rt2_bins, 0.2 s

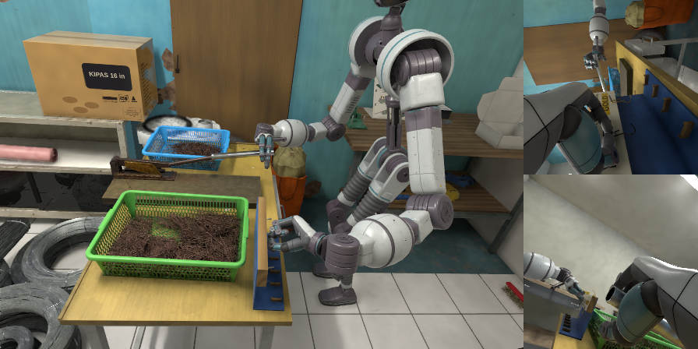R 500 125 147, 1 87 -50, 17 49 86, 34, tips 21 31 153, 30 85 154, 6 86 154. L 524 568 127, 88 -18 -44, 12 98 -17, 0, tips 24 -45 133, 27 -70 136, 9 -55 82. Base. Camera 634 1310 816, -8 -85 -53, -100 5 8

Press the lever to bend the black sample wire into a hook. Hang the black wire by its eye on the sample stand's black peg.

0 128 128 128 128 128 128 140 128 123 128 128 134 128 128 134 128 128 128 128 128 128 128 254 128 129 128 128 127 128 128 128 128 128 128 128
